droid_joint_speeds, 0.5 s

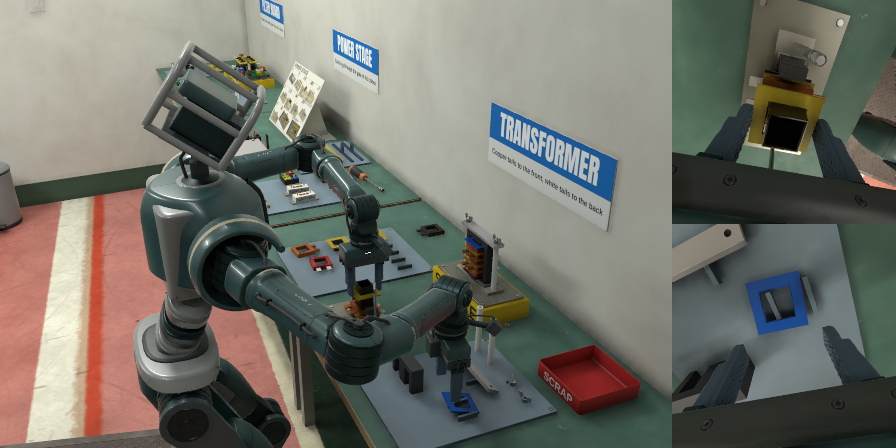R joints 75 71 -85 106 -97 82 -136, 420 -364 876, 0 0 -100, -16 -99 0, 76. L joints 92 15 -99 103 -89 81 -3, 385 -5 909, -1 0 -100, -100 0 1, 61. Torso joints 379. Base. Camera -149 -1358 1776, 29 85 -43, 94 -34 -4

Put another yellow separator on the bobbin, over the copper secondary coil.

[0.00, 0.00, 0.00, 0.00, 0.00, 0.00, 0.00, 0.31, -0.11, -0.02, -0.09, -0.04, -0.12, -0.09, 0.00, 0.36, 0.000, 0.000, 0.000, 0.000]
